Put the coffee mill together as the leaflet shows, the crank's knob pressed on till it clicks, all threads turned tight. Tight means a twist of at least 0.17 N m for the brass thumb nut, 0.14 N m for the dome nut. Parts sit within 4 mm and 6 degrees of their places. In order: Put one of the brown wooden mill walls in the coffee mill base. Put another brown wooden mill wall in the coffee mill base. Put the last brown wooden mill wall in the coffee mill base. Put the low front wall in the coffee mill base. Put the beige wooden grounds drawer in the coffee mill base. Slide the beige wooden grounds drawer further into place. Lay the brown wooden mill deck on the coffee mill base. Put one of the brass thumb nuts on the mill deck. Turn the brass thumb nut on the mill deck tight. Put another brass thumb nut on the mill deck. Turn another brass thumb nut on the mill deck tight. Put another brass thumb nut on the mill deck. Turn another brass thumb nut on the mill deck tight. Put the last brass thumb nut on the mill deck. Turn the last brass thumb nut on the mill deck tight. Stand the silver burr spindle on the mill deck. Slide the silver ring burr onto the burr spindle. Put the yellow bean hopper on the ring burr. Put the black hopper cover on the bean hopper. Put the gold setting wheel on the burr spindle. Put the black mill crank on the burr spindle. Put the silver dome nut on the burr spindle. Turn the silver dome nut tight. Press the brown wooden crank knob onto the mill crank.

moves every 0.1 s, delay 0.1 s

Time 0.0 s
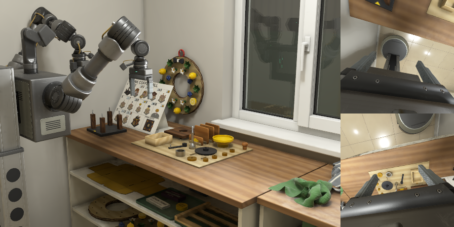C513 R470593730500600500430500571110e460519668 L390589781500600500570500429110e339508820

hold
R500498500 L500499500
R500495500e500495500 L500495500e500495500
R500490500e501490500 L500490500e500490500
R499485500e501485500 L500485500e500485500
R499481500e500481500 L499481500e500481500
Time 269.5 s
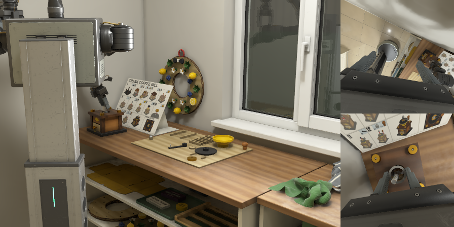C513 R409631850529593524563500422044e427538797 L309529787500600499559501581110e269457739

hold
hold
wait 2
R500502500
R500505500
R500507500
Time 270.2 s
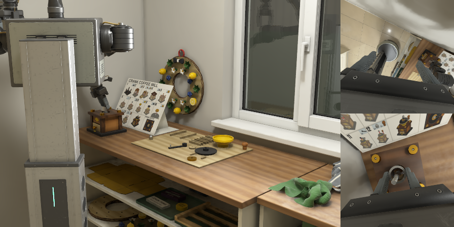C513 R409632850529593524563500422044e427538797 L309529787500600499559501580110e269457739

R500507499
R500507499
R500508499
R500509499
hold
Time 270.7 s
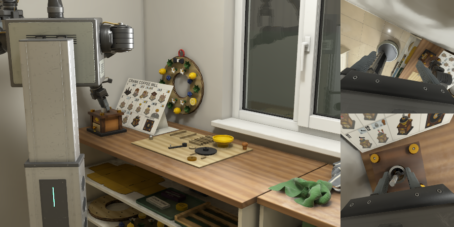C513 R409634850529592525563501422045e426540796 L309529786500600499559501580110e269457739

hold
R499506499
hold
hold
R499504499
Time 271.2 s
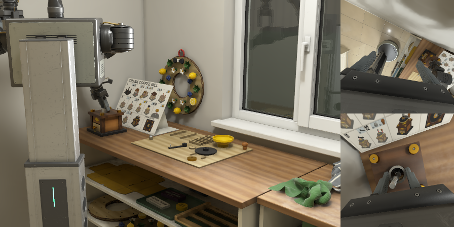C513 R409634851529593524563501422044e426541796 L309529787500600499559501580110e269457739

R499501499
R499496499
R499492499
R499490499
R500492499
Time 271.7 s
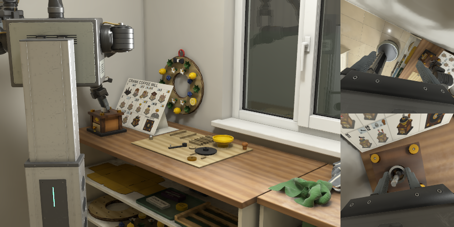C513 R409632850529593524563500422044e427538797 L308529787500600499559501581110e269457739

hold
hold
hold
hold
hold
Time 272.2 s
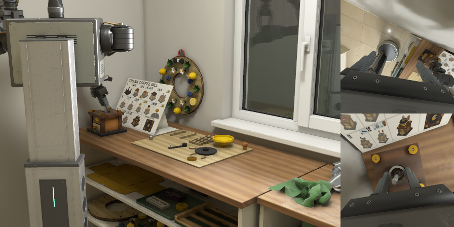C513 R409631850529593524563500422044e427538797 L309529787500600499559501581110e269457739

hold
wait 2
R501500500
R501502500
R501504500
R500507500
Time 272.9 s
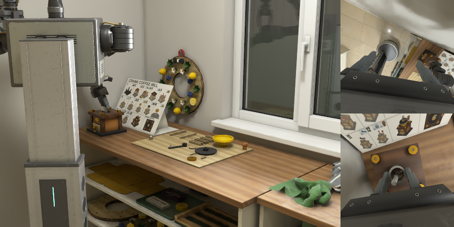C513 R409632851529593524563500422044e427539797 L309529787500600499559501580110e269457739

R500508499
R500508499
R500506500
R499505499
R499505499
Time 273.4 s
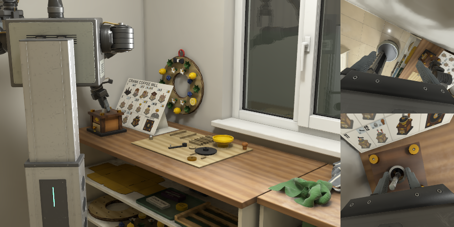C513 R410635851529593524563501422044e427541796 L309529787500600499559501580110e269457739

hold
hold
R498503499
R498500499
R498495499
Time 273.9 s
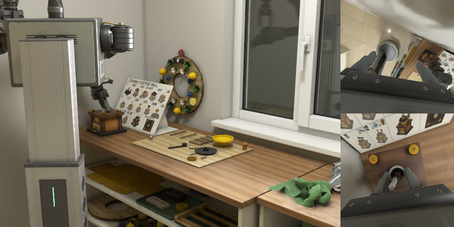C513 R410635851529593524563501422044e427541796 L309529787500600499559501580110e269457739

R498490498
R499489498
R500493499
R500496500
hold
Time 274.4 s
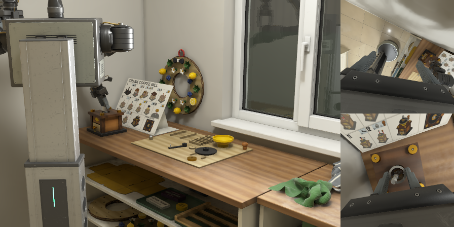C513 R409631850529593524563500422044e427538797 L309529787500600499559501581110e269457739

hold
hold
hold
hold
hold
hold
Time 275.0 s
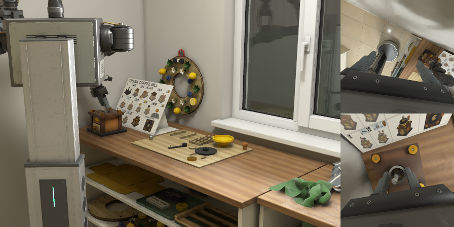C513 R409631850529593524563500422044e427538797 L309529787500600499559501581110e269457739

hold
R500501499
R500502499
R500504499
R500507499
R500509499
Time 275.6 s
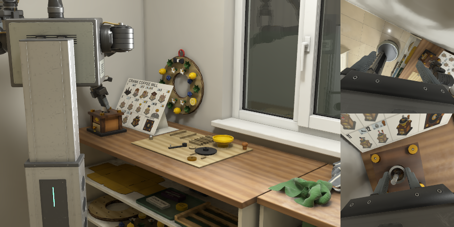C513 R409632850529593524563500422044e427539797 L309529787500600499559501580110e269457739

R500508500
R498506499
R499506498
hold
hold
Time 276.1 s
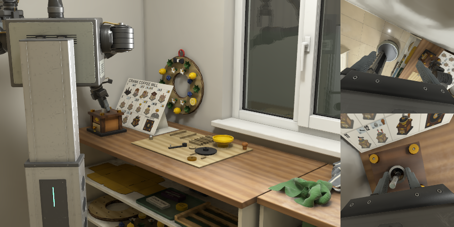C513 R409634851529592524563501422044e426541796 L309529787500600499559501580110e269457739

R498506498499500500500
hold
hold
R499504498
R499501498
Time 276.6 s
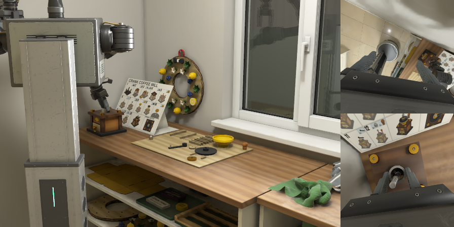C513 R409634851530592524563500422044e426541796 L309529787500600499559501580110e269457739

R499497498
R499492498
R499490499
R500491500
hold
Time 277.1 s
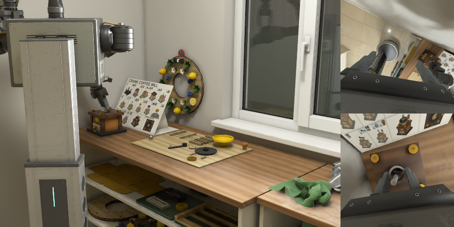C513 R409632850529593524563500422044e427538797 L309529787500600499559501581110e269457739

hold
R501500500
hold
hold
hold
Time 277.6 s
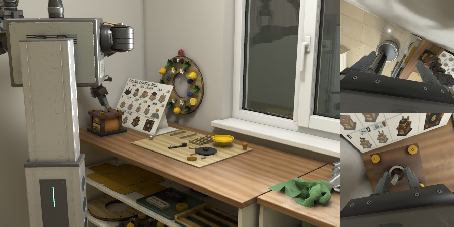C513 R409631850529593523563500422044e427538797 L309529787500600499559501581110e269457739

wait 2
R500501500
R500502500
R499504500
R499506500
R499508500
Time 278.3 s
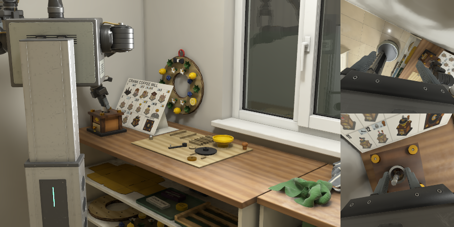C513 R409633850529593523563500422044e426540797 L309529787500600499559501580110e269457739

R500508500
R499506500
R498506499
hold
hold
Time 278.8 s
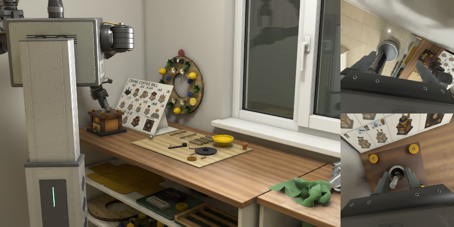C513 R409634851530592524563500422044e425541796 L309529787500600499559501580110e269457739

R499504499
R499501499
R499497499
R499492498
R500490499
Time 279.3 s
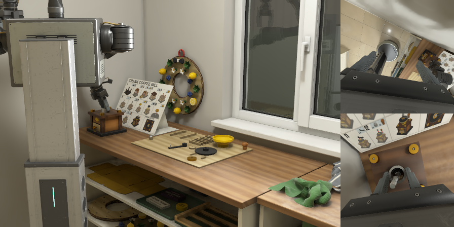C513 R409634850529593523563500422044e427540797 L309529788500600499559501580110e269457739

R500491499
hold
hold
hold
hold
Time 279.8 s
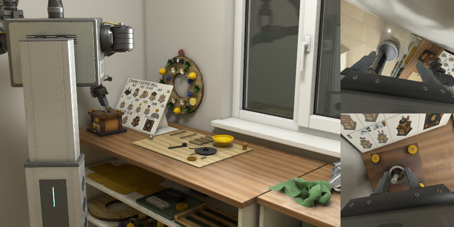C513 R409631850529593524563500422044e427538797 L309529787500600499559501581110e269457739

hold
hold
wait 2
R501501500
R501502500
R501504499
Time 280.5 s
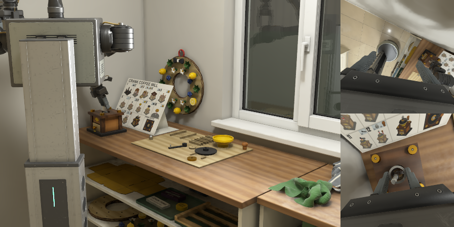C513 R409632850529593523563500422044e427539797 L309529787500600499559501580110e269457739

R500506499
R500508499
R500508499
R500506499
R500507498
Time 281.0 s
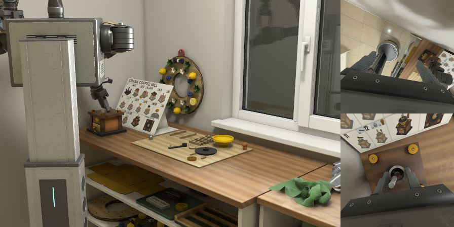C513 R410634850530592524563500422044e426541796 L309529787500600499559501581110e269457739

hold
hold
hold
R499505498
R499502498
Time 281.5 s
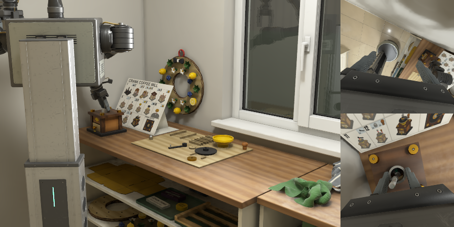C513 R410634850530592524563500422044e426541796 L309529787500600499559501581110e269457739

R499497498
R499492498
R499490499
R500492500
R500496500
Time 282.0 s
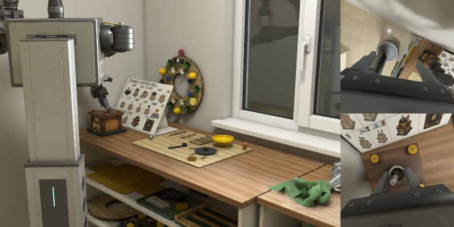C513 R409632850529593524563500422044e427539797 L309529787500600499559501580110e269457739

hold
hold
hold
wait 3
R500500500
R500502501
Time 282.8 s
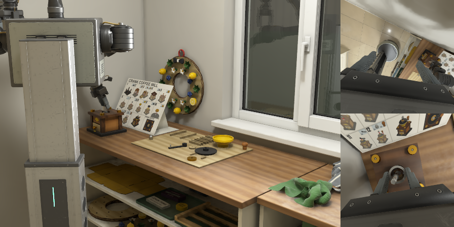C513 R409631850529593524563500422044e427538797 L309529787500600499559501581110e269457739

R500505501
R500506501
R500507501
R500508500
R500507500
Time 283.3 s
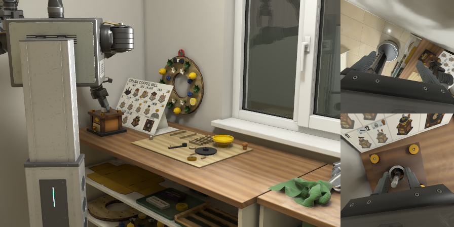C513 R409634851529593523563500422044e426541796 L309529787500600499559501581110e269457739

R499505499
hold
hold
R498503499
R498500499
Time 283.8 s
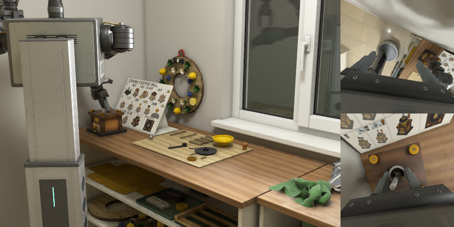C513 R410635851529593524562500422044e426542796 L309529787500600499559501580110e269457739

R498496498
R498491498
R500490499
R501492499
R501496499
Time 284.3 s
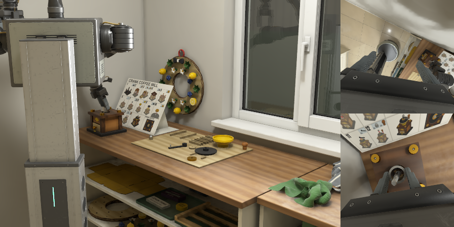C513 R409632850529593524563500422044e427539797 L308529787500600499559501581110e269457739

hold
hold
hold
hold
hold
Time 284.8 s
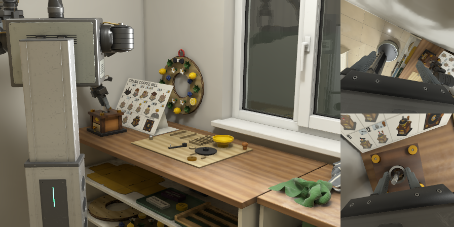C513 R409631850529593523563500422044e427539797 L309529787500600499559501581110e269457739

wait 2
R500500499
R500502498
R500504498
R500506498
R500508499
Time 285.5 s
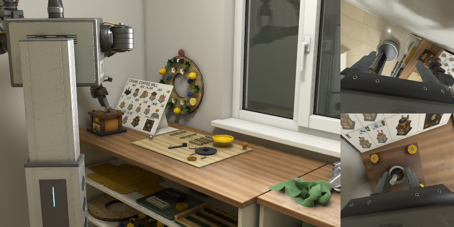C513 R409633850529593523563500422044e427540797 L309529787500600499559501580110e269457739

R500509499
R499507498
R499507497
hold
hold
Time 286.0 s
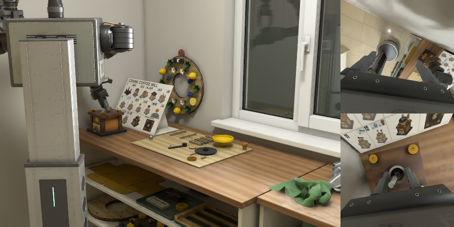C513 R410634850530592524563500422044e427541796 L308529787500600499559501581110e269457739

hold
R499505498
R499502498
R499497498
R499493499
R499491500
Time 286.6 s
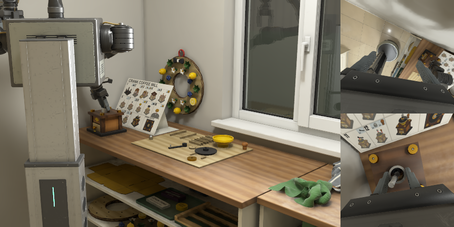C513 R410634850529593524563500422044e427541797 L309529788500600499559501580110e269457739

R500492500
R500495500
hold
hold
hold
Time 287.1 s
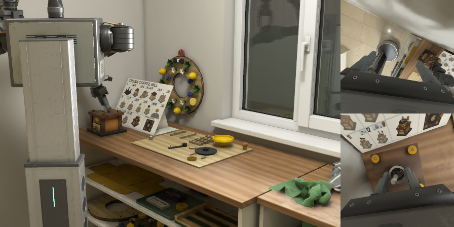C513 R409631850529593523563500422044e428539797 L309529787500600499559501581110e269457739

hold
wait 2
R500501500
R501502500
R501504500
R502507500
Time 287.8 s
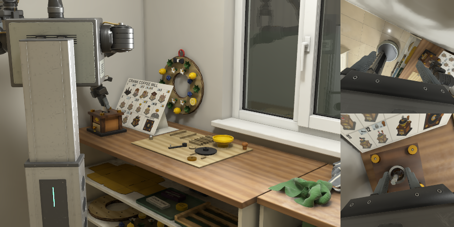C513 R409632850529593523563500422044e427539797 L309529787500600499559501581110e269457739

R501508499
R501507500
R500505500
R500505499
R500505498
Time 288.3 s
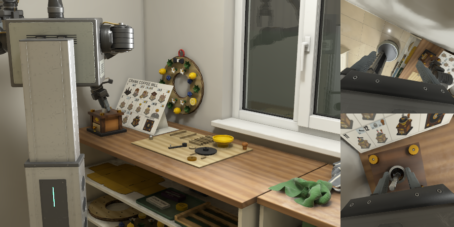C513 R410635851529593524563500422044e427542796 L309529787500600499559501581110e269457739

hold
hold
R499501498
R499498498
R498494498
R498489498
